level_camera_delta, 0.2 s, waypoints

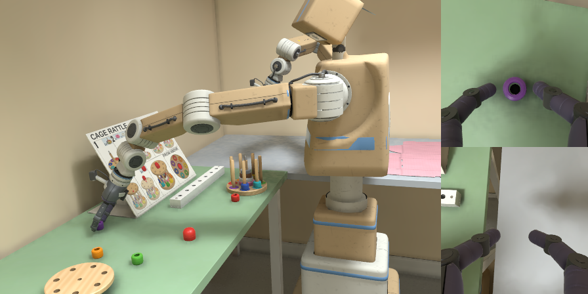R 124 294 1655, -47 86 19, 38 0 92, 32, tips 0 -25 146, 0 24 146. L -389 473 1083, -52 85 7, 13 0 99, 42, tips 0 29 146, 0 -29 147. Base. Camera 495, -2 24 97, 100 7 0

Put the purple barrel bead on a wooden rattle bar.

R500500500t500501500 L500501501500500500500t500500500i500500500 B500500500
